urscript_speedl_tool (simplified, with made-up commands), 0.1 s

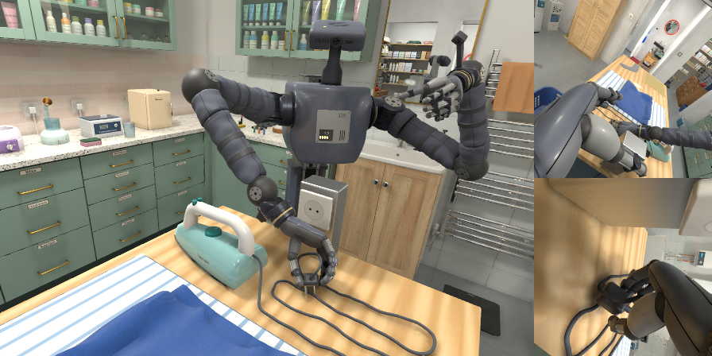R 122 433 539, 8 70 -71, 98 6 17, 33, tips 15 20 124, 21 69 126, 4 68 126, -12 68 122, -28 74 109. L 355 64 747, -93 37 -5, -6 -3 100, 96, tips 15 12 123, 21 -106 124, 4 -106 125, -13 -107 122, -28 -104 102. Camera 468, 2 36 93, 100 -6 0

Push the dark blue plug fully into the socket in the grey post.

right: speedl(in_tool([0.000, 0.000, 0.000, 0.00, 0.00, 0.00]), a=5)
right: rq_move(171)
right: set_thumb([0.000, 0.000, 0.000])
right: set_index([0.000, 0.000, 0.000])
right: set_middle([0.000, -0.021, 0.000])
right: set_ring([0.000, -0.021, 0.000])
right: set_little([-0.001, -0.024, 0.000])
left: speedl(in_tool([0.000, 0.000, 0.000, 0.00, 0.00, 0.00]), a=5)
left: rq_move(0)
left: set_thumb([0.000, 0.000, 0.000])
left: set_index([0.000, 0.000, 0.000])
left: set_middle([0.000, 0.000, 0.000])
left: set_ring([0.000, 0.000, 0.000])
left: set_little([0.000, 0.000, 0.000])
